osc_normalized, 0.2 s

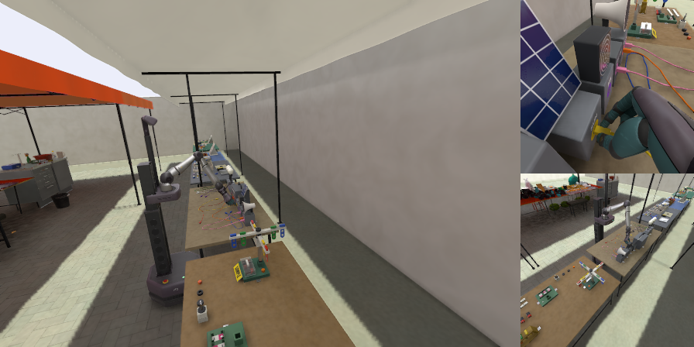R 631 -109 56, 56 -3 -83, -6 -100 0, 2, tips 14 34 124, 17 55 125, 7 46 63, -10 43 56, -22 42 51. Base. Camera 326 -2023 882, 28 92 -27, 95 -30 -5

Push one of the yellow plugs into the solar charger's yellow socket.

[0.000, 0.000, 0.000, 0.000, 0.000, 0.000, 0.91, -0.015, -0.072, 0.017, -0.006, 0.071, 0.020, 0.000, 0.000, 0.000, 0.000, 0.000, 0.000, 0.000, 0.000, 0.000, 0.000, 0.000, 0.000]
